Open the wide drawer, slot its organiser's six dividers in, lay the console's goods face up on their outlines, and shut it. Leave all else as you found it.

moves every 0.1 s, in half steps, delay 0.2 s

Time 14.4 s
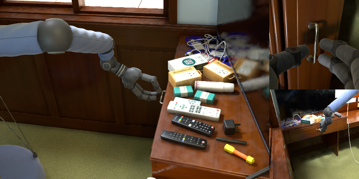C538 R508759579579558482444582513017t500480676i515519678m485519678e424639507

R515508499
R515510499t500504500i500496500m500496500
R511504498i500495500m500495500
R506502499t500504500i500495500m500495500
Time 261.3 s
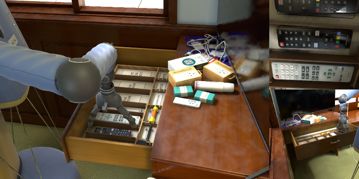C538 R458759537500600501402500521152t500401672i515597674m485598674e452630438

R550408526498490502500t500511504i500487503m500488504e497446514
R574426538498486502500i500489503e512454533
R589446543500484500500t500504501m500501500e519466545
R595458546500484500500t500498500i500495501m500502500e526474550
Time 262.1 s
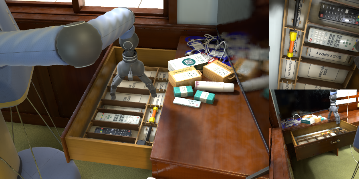C538 R486734549499600500400499505152t500407675i515583678m485587678e455613450

R596464548501482496500t500502501i500499501m500498501e528484563
R597462546501482496500t500504501i500497501m500495501e525478566
R599460547501484496500t500505502i500496501m500494501e526482571
R599462547500484498500t500507502i500494501m500494501e528486575
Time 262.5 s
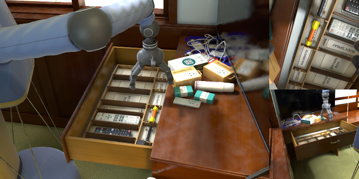C538 R506727559499600500400499492146t500415678i515582679m485584679e462609463

R597464546498484498500
R596462548499484496500t500495497i500506498m500505498
R597464546499484496500
R586480540500486498500m500506498
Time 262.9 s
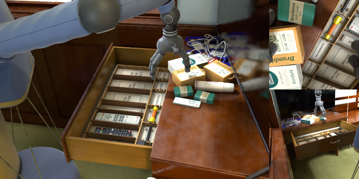C538 R527719569499600500402499481134t500421680i515577680m485578680e467604479

R565506532500488498500
R541528521499492496500e518522542
R516536509499494496500e512520521
R502528502
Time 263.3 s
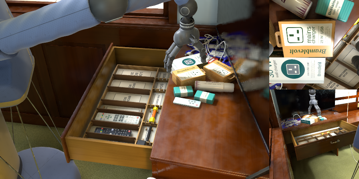C538 R543718577498600500404499471147t500414677i515584678m485584678e472604495

R498514502
R498500502
hold
hold
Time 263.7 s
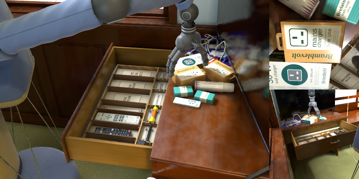C538 R544723578500600500405500469148t500414676i515584678m485584678e473607498

R507510495500498500500
R514522491500494500500
R515532489500494500500
R509536494500494500500
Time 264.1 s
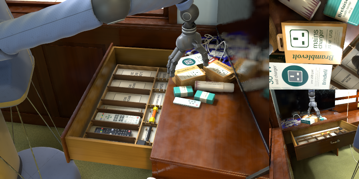C538 R546725576500600500405500467148t500414676i515584678m485584678e474608498

R503538496
R498544498t500508501i500496500m500496500
R498540500t500510502i500495500m500495500
R500536498t500511502i500495500
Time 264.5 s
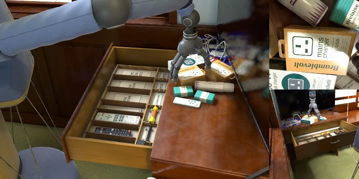C538 R547729576505600502406506465151t500410674i515583678m485583678e474611494

Ri500495500m500496500
Ri500495500m500495500
R496528497492500519500i500495500
Rt500511504i500495500m500496500
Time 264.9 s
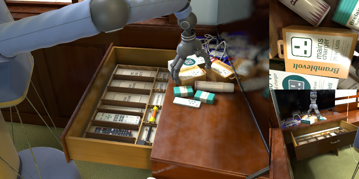C538 R548730576508600504407509465144t500411673i515577678m485578678e474612492

Ri500495500m500496500
Rt500511503i500495500m500496500
Rt500512503i500495500m500495500
Rt500512503i500500501m500495500
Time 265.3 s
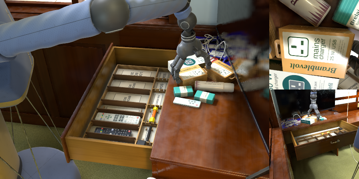C538 R548730576509600504407510465137t500412673i515571678m485572678e474612492

Rt500513503i500501500m500495500
Rt500514504m500501500
Rt500515504m500501500
Rt500515504
Rt500515504
Rt500515504
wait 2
Rt500513504
Ri500497501m500497501
Rt500517505i500494501m500494501
Rt500521505i500492501m500492501
hold
Rm500493501
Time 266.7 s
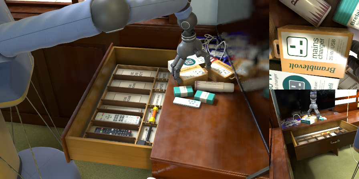C538 R548730576508600504407509465134t500413673i515569678m485569678e474612492

Ri500493501
Rm500493501
hold
hold
hold
Rt500522505
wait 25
R494512499m500493500
R496496499
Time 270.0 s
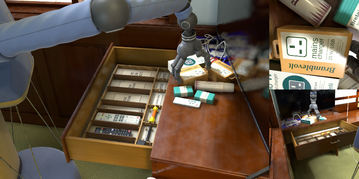C538 R548730576508600504407509465133t500413673i515568679m485569678e474612492

R500470500492502517500
R497446504493504515500m500493501
R485426515496508511500t500511502i500494500m500494501e495462544
R465424530496510507500t500505500i500496499m500496500
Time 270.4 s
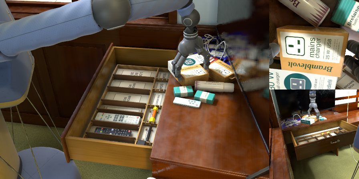C538 R549726575504600502406504465111t500430677i515564679m485564678e474610494

R440454545497514505500t500505500i500496500m500496500
R419492555497518504500t500499498i500497499m500497499e497476526
R410514559497520504500t500501499i500496500m500496500e497480526
R408514563497520504500t500502499i500496499m500496499e501494523
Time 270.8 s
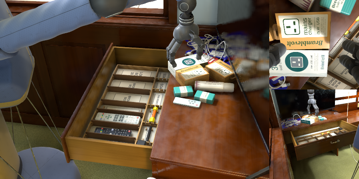C538 R540715582499600500404499473099t500438678i515559679m485559679e472602499

R405516564497520505500t500505500i500496500m500495500e508514520
R406516562499522506500t500505500i500495500m500495500e512518521
R408516563499522504500t500504500i500495500m500495500e509512524
R408516563499520504500t500503500i500495500m500495500e500490539
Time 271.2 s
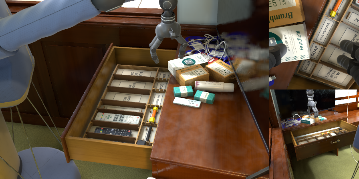C538 R521718595497600498401497488092t500440677i515555678m485554678e471600504

R406518562497518504500t500503500i500495500m500495500e501492543
R408518561497520504500t500504500i500495500m500495500e507506538
R410528559499520504500t500505500i500495500m500495500e515526536
R415542554499518504500t500505500i500495500m500495500e518536534
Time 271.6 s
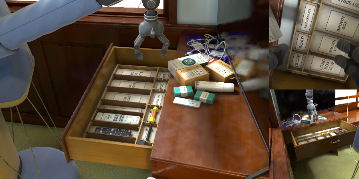C538 R500722609495600497400496505081t500445677i515548678m485548678e472599513

R423560548499516504500t500505500i500495500m500495500e521548537
R432572541499514504500t500505500i500495500m500495500e523558535
R443586531500512502500t500505500i500495500m500495500e525564530
R455594521500508502500t500505500i500495500m500495500e524568523
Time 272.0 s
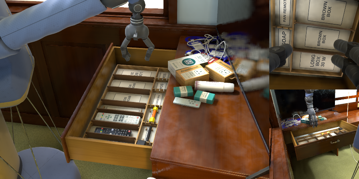C538 R485732618493600496401494516071t500450677i515543678m485543678e475604519

R469596512500506502500t500505500i500495500m500495500e523572519
R480590506t500505500i500495500m500495500e520568514
R490570500t500505500i500495500m500495500e513550505
R494546499t500505500i500495500m500495500
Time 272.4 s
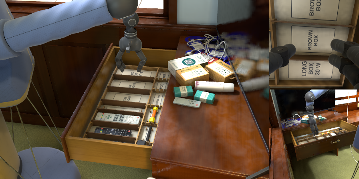C538 R477754622491600496403492522058t500457677i515537678m485537678e480621526

R496522499t500505500i500494500m500495500
Rt500505500i500494500m500495500
Rt500505500i500494500m500495500
Rt500505500i500494500m500495500
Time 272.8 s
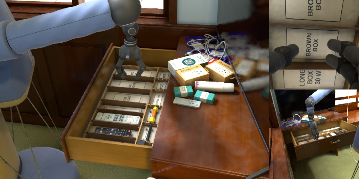C538 R476760621491600496403492522047t500462677i515532678m485532678e481625527

Rt500505500i500494500m500495500
Rt500505500i500494500m500495500
Rt500505500i500494500m500495500
Rt500505500i500494500m500495500
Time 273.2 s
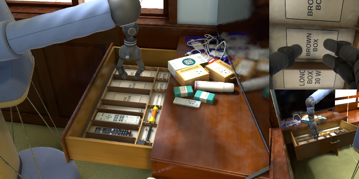C538 R476760621491600496403492522035t500468677i515525678m485526678e481625527

Rt500505500i500494500m500495500
Rt500505500i500494500m500495500
Rt500505500i500494500m500495500
Rt500505500i500494500m500495500
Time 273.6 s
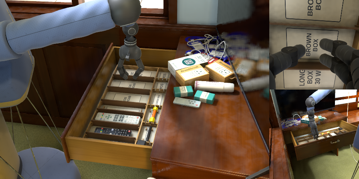C538 R476760621491600496403492522022t500474677i515518678m485520678e481625527

Rt500505500i500494500m500495500
Rt500505500i500494500m500495500
Rt500505500i500495500m500494500
Rt500505500m500494500
